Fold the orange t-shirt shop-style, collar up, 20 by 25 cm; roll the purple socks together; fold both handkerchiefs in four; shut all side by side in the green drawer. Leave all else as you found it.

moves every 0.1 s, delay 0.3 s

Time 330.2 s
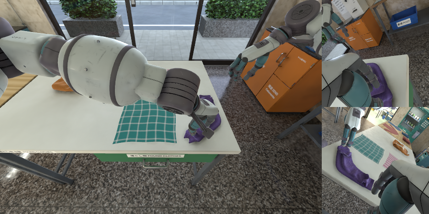C548 R592586374500600500400500497031t521532653i530583655m506584654e652535274 L532603315500600500419500441028t521466653i530418655m506417655e399531323 E500548

L501509500
hold
hold
hold
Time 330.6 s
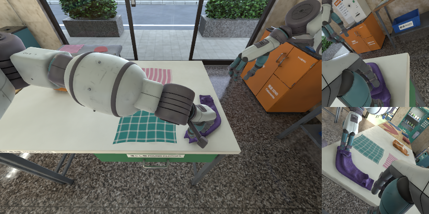C548 R592586374500600500400500497031t521532653i530583655m506584654e652535274 L534609316504600503419505441031t521468653i530416655m506416655e398539322 E500548

L500505500
L500509500
L500510500
L500508501e499503500
L500506500e499502500
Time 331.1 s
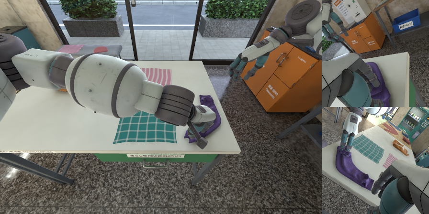C548 R592586374500600500400500497031t521532653i530583655m506584654e652535275 L534610316504600503419505441031t521468653i530416655m506416655e398540322 E500548

L500504500e499502500
L500504500e499503500
Le500503500
hold
